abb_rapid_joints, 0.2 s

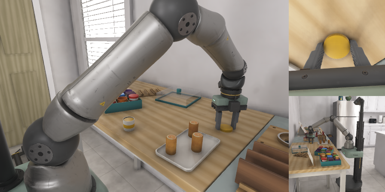R joints 41 41 37 86 -27 61 -48, 595 -167 14, 0 0 -100, 77 -63 0, 50. Torso joints 425. Base. Camera -39 -409 339, 63 71 -31, 74 -67 -1
MoveAbsJ [40.8,41.5,36.9,86.3,-27.3,61.2,-48.2], vmax, fine, tool0;
g_MoveTo 49.6;
Set_torso [425.4];
Set_base [0.0,0.0,0.0];

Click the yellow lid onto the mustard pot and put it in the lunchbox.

MoveAbsJ [41.0,40.8,37.2,85.9,-26.8,62.2,-48.6], vmax, fine, tool0;
g_MoveTo 39.6;
Set_base [0.1,0.2,0.0];
